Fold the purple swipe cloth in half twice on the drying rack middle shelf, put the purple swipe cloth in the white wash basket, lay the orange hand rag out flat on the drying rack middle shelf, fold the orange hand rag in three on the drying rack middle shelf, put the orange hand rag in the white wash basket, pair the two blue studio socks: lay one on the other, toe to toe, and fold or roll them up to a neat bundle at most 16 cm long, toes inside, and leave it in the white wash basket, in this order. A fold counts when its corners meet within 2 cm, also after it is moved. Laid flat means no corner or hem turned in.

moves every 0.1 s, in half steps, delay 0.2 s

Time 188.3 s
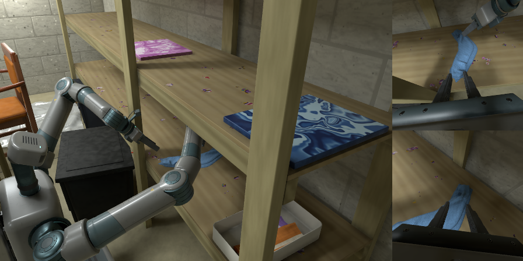C529 R513701578523576561594499467053e481669456 L448693563558574534551500414035e343631592

R439510482464448504514 L430432484505520491500
R441512487466448505500 L429432485505520491500
R445514489467450503500 L432436487505518491500
R461510493477466501500 L453454491503514495500
hold
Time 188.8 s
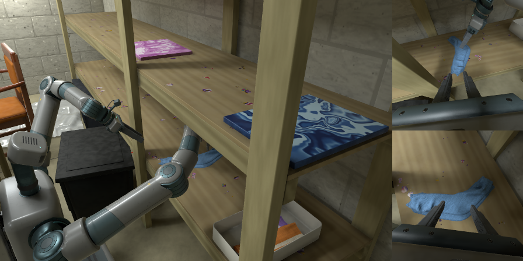C529 R500703572500590543600498505080e476667466 L432678558567569527537500407035e323632595

L495492497500502500500
hold
hold
hold
R499498497 L499498497
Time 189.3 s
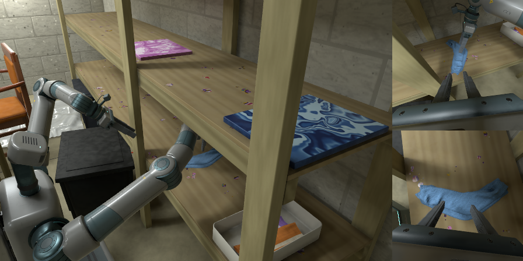C529 R495705572493594533598500520080e471667474 L427673558570567523532500405035e316634597

hold
L500498496
hold
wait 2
R497518505500498500500
R494540511500496500500
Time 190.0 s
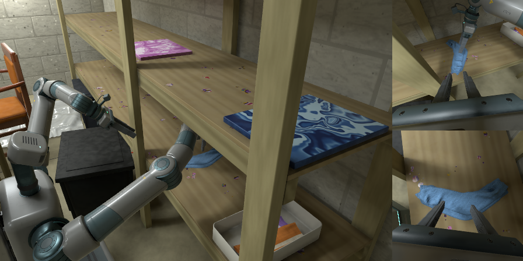C529 R495705572493594533598500519080e471667473 L427673557570567524532500405035e316633597

R492556516
R492558516500496500500
R494552511
R496544507
R499538502
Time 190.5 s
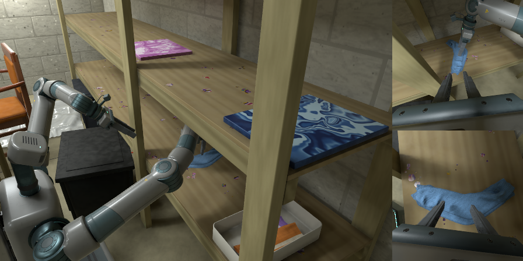C529 R494713574493594533598500521080e472671475 L427673557570567524532500405035e316633597

R498532499
R498522499
R499510497502500501490
R501508498500500500490
R502508496500500500490
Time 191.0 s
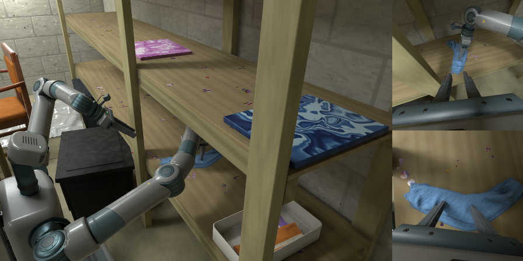C529 R493721575493594533598500522080e474675474 L427673557570567524532500405035e316633597

R502506496500500500490
R501506494500500500490
R501508494499500502490
R501508494499500502490
R501508494500500500490
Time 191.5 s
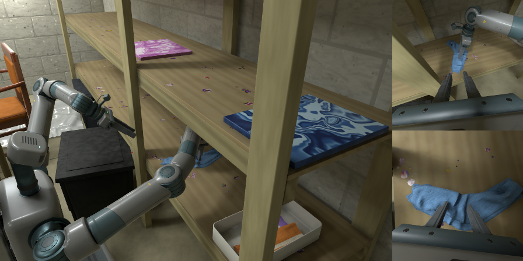C529 R493721575492594534597500522060e474676473 L427673557570567524532500405035e316633597

R501506494498500499490
R501506494498500499490
R501506494497500501490
R500506496500500500490
R500504496500500500490
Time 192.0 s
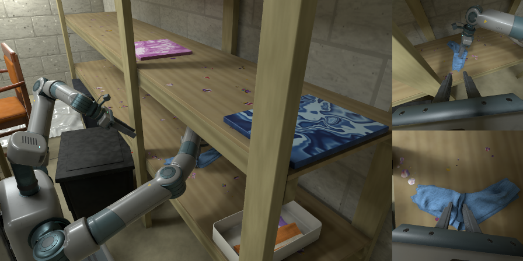C529 R493721574492594533597500522032e475676472 L427673557570567524532500405035e316633597

R499504497500500500490
R501504498499500502490
R501504498499500502493
R501504498498500499494
R499504497498500499495
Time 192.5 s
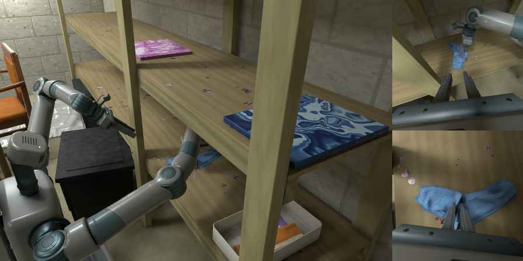C529 R493721574492594534597500522013e475676472 L427673557570567524532500405035e316633597

R499504497498500499495
R499504497500500500495
hold
hold
hold
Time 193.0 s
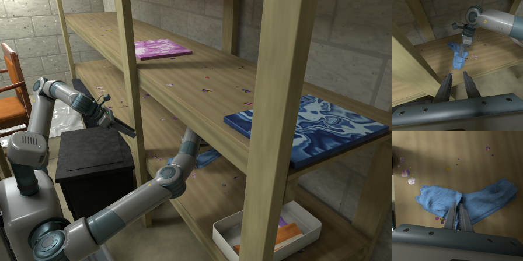C529 R494721574492594533597500522009e475676472 L427673557570567524532500405035e316633597

hold
R506484505504500484500
R511466513507500465500
R513448518511500452500
R512440520512500450500
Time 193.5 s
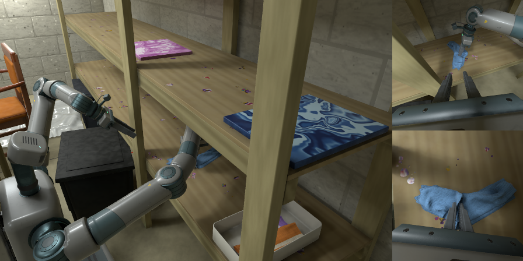C529 R494720575497594534597495522009e475675471 L427673557570567524532500405035e316633597

R515440519512498450500
R516440522512498450500
R519436524513500448500
R521432524513500448500
R524428524512500447500
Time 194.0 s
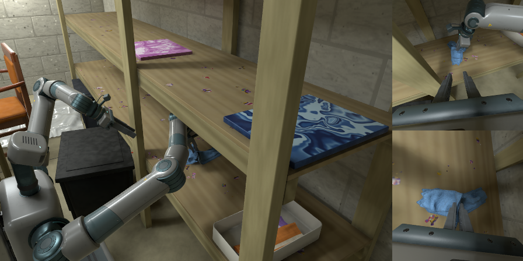C529 R497708579531585542588458521009e474665467 L427673557570567524532500405035e316633597

R527424525512500447500
R528422528513500448500e472460510
R531420527513500448500
R531418527513500448500
R529422526511500452500
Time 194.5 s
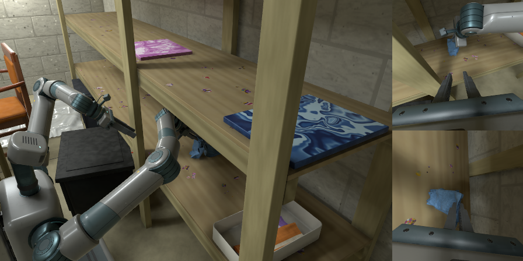C529 R503692585561563549565425515009e469655467 L427673557570567524532500405035e316633597

R519444519509500466500
hold
hold
hold
R499496497
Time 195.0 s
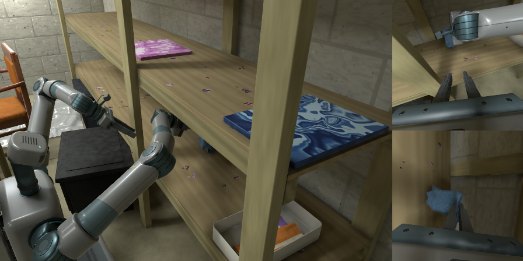C529 R508680590574542552543410510008e464651470 L427673557570567524532500405035e316633597

hold
hold
R499498497
R500498496
hold
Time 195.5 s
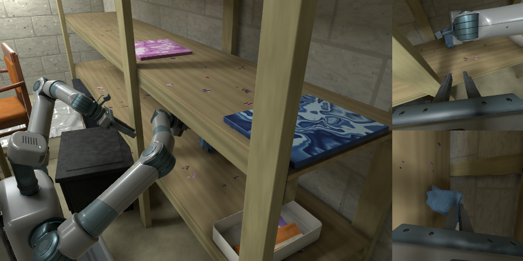C529 R508680590574542552543410510008e464650470 L427673557570567524532500405035e316633597

hold
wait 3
R488518489
R476538476
R464548465500500500500
R460546459498500504500
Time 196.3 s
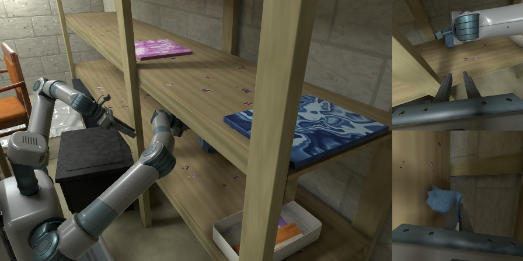C529 R507681589574542552543410510008e465650469 L427673557570567524532500405035e316633597

R454540454498500508500
R450536449496500512500
R448536448496500512500
R447540450496500512500e510494476
R451546452496502512500
